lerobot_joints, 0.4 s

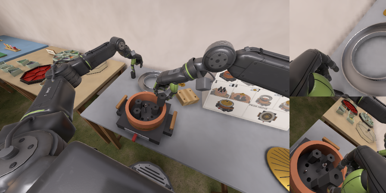R joints 101 25 -86 106 108 -55 -8, 375 62 212, -1 8 -100, 3 100 7, 17, tips 15 24 124, 15 69 125, 7 44 68, -10 41 60, -21 40 55. L joints 82 49 -72 69 83 -58 -3, 643 313 134, 6 -2 -100, -93 36 -6, 34, tips 15 -13 124, 15 -80 126, 6 -44 74, -10 -40 66, -22 -39 59. Torso joints 398. Base. Head 23 48. Camera 90 22 516, 62 26 -74, 39 -92 0
{"right_j1.pos": 101.2, "right_j2.pos": 25.0, "right_j3.pos": -85.9, "right_j4.pos": 105.7, "right_j5.pos": 108.4, "right_j6.pos": -55.2, "right_j7.pos": -7.7, "right_grip.pos": 18, "right_thumb_x.pos": 15.1, "right_thumb_y.pos": 23.9, "right_thumb_z.pos": 124.3, "right_index_x.pos": 14.8, "right_index_y.pos": 69.2, "right_index_z.pos": 125.3, "right_middle_x.pos": 6.5, "right_middle_y.pos": 43.6, "right_middle_z.pos": 67.8, "right_ring_x.pos": -9.9, "right_ring_y.pos": 41.3, "right_ring_z.pos": 60.2, "right_little_x.pos": -21.3, "right_little_y.pos": 40.3, "right_little_z.pos": 54.9, "left_j1.pos": 81.6, "left_j2.pos": 49.2, "left_j3.pos": -72.4, "left_j4.pos": 68.9, "left_j5.pos": 83.0, "left_j6.pos": -58.0, "left_j7.pos": -3.3, "left_grip.pos": 35, "left_thumb_x.pos": 14.6, "left_thumb_y.pos": -13.2, "left_thumb_z.pos": 124.5, "left_index_x.pos": 14.8, "left_index_y.pos": -80.3, "left_index_z.pos": 125.7, "left_middle_x.pos": 6.0, "left_middle_y.pos": -43.6, "left_middle_z.pos": 73.9, "left_ring_x.pos": -9.8, "left_ring_y.pos": -40.4, "left_ring_z.pos": 66.1, "left_little_x.pos": -21.5, "left_little_y.pos": -39.4, "left_little_z.pos": 59.4, "t1.pos": 398.0, "forward.pos": 0.0, "left.pos": 0.0, "turn_left.pos": 0.0, "pan.pos": 22.7, "tilt.pos": 48.1}

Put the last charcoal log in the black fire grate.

{"right_j1.pos": 101.4, "right_j2.pos": 25.9, "right_j3.pos": -85.7, "right_j4.pos": 106.8, "right_j5.pos": 108.3, "right_j6.pos": -55.0, "right_j7.pos": -7.4, "right_grip.pos": 2, "right_thumb_x.pos": 16.3, "right_thumb_y.pos": 34.8, "right_thumb_z.pos": 122.3, "right_index_x.pos": 16.5, "right_index_y.pos": 58.0, "right_index_z.pos": 123.3, "right_middle_x.pos": 6.5, "right_middle_y.pos": 44.7, "right_middle_z.pos": 63.3, "right_ring_x.pos": -9.9, "right_ring_y.pos": 42.4, "right_ring_z.pos": 57.0, "right_little_x.pos": -21.3, "right_little_y.pos": 41.6, "right_little_z.pos": 51.7, "left_j1.pos": 81.9, "left_j2.pos": 49.6, "left_j3.pos": -72.6, "left_j4.pos": 70.5, "left_j5.pos": 82.2, "left_j6.pos": -58.2, "left_j7.pos": -2.0, "left_grip.pos": 36, "left_thumb_x.pos": 14.7, "left_thumb_y.pos": -12.9, "left_thumb_z.pos": 124.5, "left_index_x.pos": 14.4, "left_index_y.pos": -80.5, "left_index_z.pos": 125.7, "left_middle_x.pos": 5.9, "left_middle_y.pos": -43.6, "left_middle_z.pos": 73.5, "left_ring_x.pos": -9.8, "left_ring_y.pos": -40.6, "left_ring_z.pos": 66.0, "left_little_x.pos": -21.3, "left_little_y.pos": -39.5, "left_little_z.pos": 59.4, "t1.pos": 398.0, "forward.pos": 39.1, "left.pos": 59.5, "turn_left.pos": 0.0, "pan.pos": 22.6, "tilt.pos": 48.1}
